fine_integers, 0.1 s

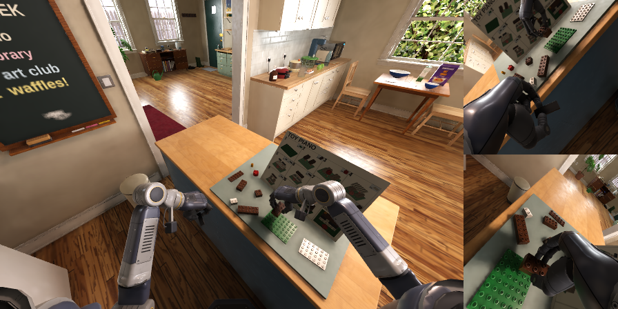R 455 -205 955, -1 0 -100, 72 70 0, 25, tips 14 26 124, 23 66 125, 5 66 124, -10 43 56, -22 42 51. L 414 117 974, 0 0 -100, -46 89 0, 4, tips 18 -33 107, 19 -59 108, 6 -45 63, -10 -43 56, -22 -42 51. Base. Camera 118 -2 1554, 75 -1 -66, -1 -100 0
45510,-20478,95519,-12204,-28885,2,2509,1423,2625,12388,2279,6624,12482,482,6643,12447,-1028,4287,5604,-2200,4187,5101,41359,11743,97442,-7350,30520,-9,450,1778,-3257,10682,1891,-5870,10816,633,-4544,6292,-988,-4286,5598,-2175,-4184,5125,0,0,0

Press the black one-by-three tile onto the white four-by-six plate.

45439,-20443,95520,-12230,-28902,-10,1052,1885,6529,10685,2067,4556,11691,505,4678,11522,-1063,4240,5564,-2134,4108,5154,41343,11767,97449,-7350,30524,-27,0,1740,-3747,10387,2001,-5123,10393,635,-4548,6286,-1000,-4305,5591,-2138,-4188,5137,3,4,1
